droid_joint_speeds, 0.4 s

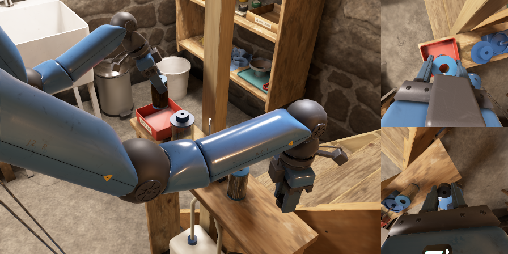R joints -1 36 59 0 -95 -165, 644 -210 157, 0 0 -100, -24 -97 0, 32. L joints 21 11 97 14 -87 -33, 561 341 167, 41 -10 -91, -24 -97 0, 53. Torso joints 845. Base. Camera 238 -594 781, 32 71 -63, 91 -42 0

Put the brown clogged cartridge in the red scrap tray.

[0.00, 0.00, 0.00, 0.00, 0.00, 0.00, 0.99, 0.00, -0.02, -0.11, 0.00, 0.12, -0.03, 0.52, 0.000, 0.000, 0.000, 0.000]
